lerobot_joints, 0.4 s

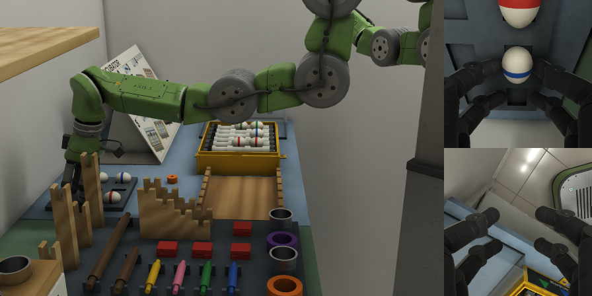R joints 20 -26 96 43 117 151 -69, 450 -331 988, 0 0 -100, -97 24 0, 34, tips 18 -25 147, 18 25 147, -18 25 147, -18 -25 146. L joints 33 3 60 34 30 -102 -49, 528 501 871, 17 15 -97, -68 73 0, 27, tips 19 21 147, 18 -23 147, -18 -20 146, -18 20 146. Torso joints 737. Base. Camera -457 1001 1363, 67 -65 -34, -70 -71 -2
{"right_j1.pos": 19.9, "right_j2.pos": -25.6, "right_j3.pos": 96.5, "right_j4.pos": 42.9, "right_j5.pos": 117.4, "right_j6.pos": 150.7, "right_j7.pos": -68.6, "right_grip.pos": 27, "right_thumb_x.pos": 18.4, "right_thumb_y.pos": -25.2, "right_thumb_z.pos": 147.0, "right_index_x.pos": 18.4, "right_index_y.pos": 25.0, "right_index_z.pos": 146.9, "right_middle_x.pos": -18.4, "right_middle_y.pos": 24.8, "right_middle_z.pos": 146.5, "right_ring_x.pos": -18.4, "right_ring_y.pos": -25.0, "right_ring_z.pos": 146.4, "left_j1.pos": 33.3, "left_j2.pos": 3.3, "left_j3.pos": 60.3, "left_j4.pos": 34.1, "left_j5.pos": 30.0, "left_j6.pos": -102.3, "left_j7.pos": -48.6, "left_grip.pos": 22, "left_thumb_x.pos": 18.5, "left_thumb_y.pos": 20.5, "left_thumb_z.pos": 147.0, "left_index_x.pos": 18.4, "left_index_y.pos": -22.8, "left_index_z.pos": 146.6, "left_middle_x.pos": -18.4, "left_middle_y.pos": -19.6, "left_middle_z.pos": 146.1, "left_ring_x.pos": -18.4, "left_ring_y.pos": 19.6, "left_ring_z.pos": 146.1, "t1.pos": 736.6, "forward.pos": 0.0, "left.pos": 0.0, "turn_left.pos": 0.0}

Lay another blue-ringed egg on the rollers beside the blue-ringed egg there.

{"right_j1.pos": 19.9, "right_j2.pos": -25.6, "right_j3.pos": 96.5, "right_j4.pos": 43.0, "right_j5.pos": 117.4, "right_j6.pos": 150.7, "right_j7.pos": -68.6, "right_grip.pos": 27, "right_thumb_x.pos": 18.4, "right_thumb_y.pos": -25.3, "right_thumb_z.pos": 147.0, "right_index_x.pos": 18.4, "right_index_y.pos": 25.1, "right_index_z.pos": 146.9, "right_middle_x.pos": -18.4, "right_middle_y.pos": 25.4, "right_middle_z.pos": 146.5, "right_ring_x.pos": -18.4, "right_ring_y.pos": -25.1, "right_ring_z.pos": 146.4, "left_j1.pos": 33.3, "left_j2.pos": 3.0, "left_j3.pos": 61.4, "left_j4.pos": 34.1, "left_j5.pos": 30.5, "left_j6.pos": -103.5, "left_j7.pos": -48.1, "left_grip.pos": 8, "left_thumb_x.pos": 18.5, "left_thumb_y.pos": 9.4, "left_thumb_z.pos": 142.4, "left_index_x.pos": 18.4, "left_index_y.pos": -6.9, "left_index_z.pos": 141.3, "left_middle_x.pos": -18.4, "left_middle_y.pos": -7.6, "left_middle_z.pos": 142.1, "left_ring_x.pos": -18.4, "left_ring_y.pos": 7.6, "left_ring_z.pos": 142.1, "t1.pos": 736.6, "forward.pos": 0.0, "left.pos": 0.1, "turn_left.pos": 0.0}
